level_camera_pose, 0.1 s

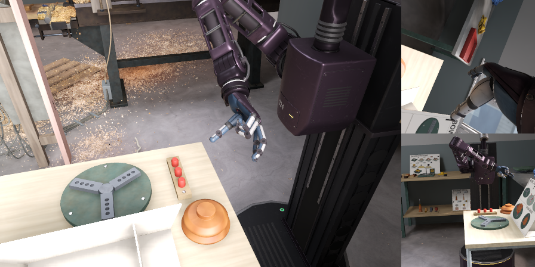R 75 408 506, -47 50 -73, 86 7 -51, 81, tips 13 -11 103, 20 89 104, 5 90 105, -9 33 56, -18 33 50. Base. Camera 1389, 1 59 81, 100 -1 0
R519602376453550427586507449081t500500500i500500500m500500500r500500500l500500500 B500500500

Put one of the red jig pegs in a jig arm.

R501607382445568452536468413081i499500500
